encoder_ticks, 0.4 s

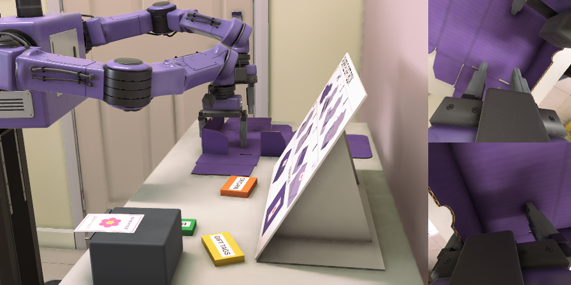R joints 82 16 93 81 -63 -109 18, 520 -8 794, 1 0 -100, 99 -13 1, 92. L joints 101 36 76 87 -49 -84 -8, 562 110 850, 5 -24 -97, -98 -17 -1, 45. Torso joints 630. Base. Camera 592 -1302 1198, -7 95 -30, 100 7 -3
2979,2231,3107,2974,1326,811,2249,92,3196,2459,2912,3040,1488,1091,1959,45,630,0,0,2048

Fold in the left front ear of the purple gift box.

2963,2217,3106,2935,1336,812,2224,92,3314,2566,2846,3222,1458,1114,2252,19,629,0,0,2048
